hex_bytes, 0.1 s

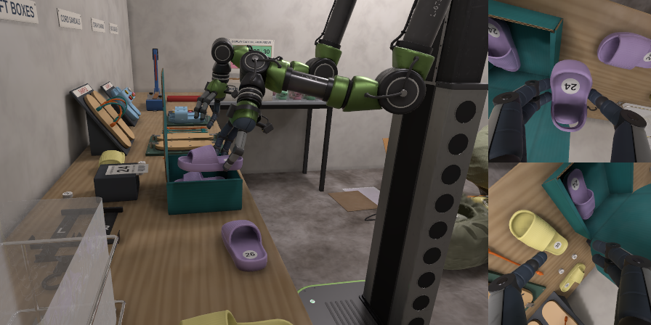R -126 246 1149, -34 83 -44, -28 -53 -80, 68, tips 0 -43 145, 12 42 146, -12 42 147. L -43 268 796, -41 91 -10, 30 4 -95, 51, tips 0 35 145, 12 -33 146, -12 -34 146. Base. Camera 428, 1 33 95, 100 -2 0

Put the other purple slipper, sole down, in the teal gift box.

8008008008008008007408008008008008008008008008007FE70286D7FA82F84DB83800800800800800800800800800800800800
